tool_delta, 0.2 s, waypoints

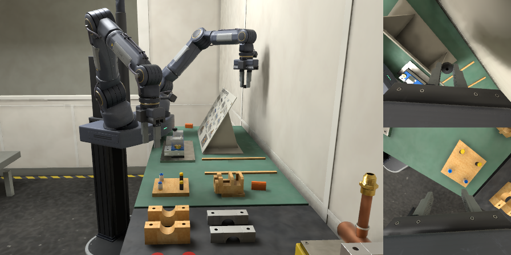R -137 287 977, 0 100 0, 64 0 -77, 62. L 257 142 1452, 0 100 0, 73 0 -68, 24. Base. Camera 449, 0 24 97, 100 0 0

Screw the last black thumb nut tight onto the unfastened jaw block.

R500500500 L438476497500500500476 B500500500
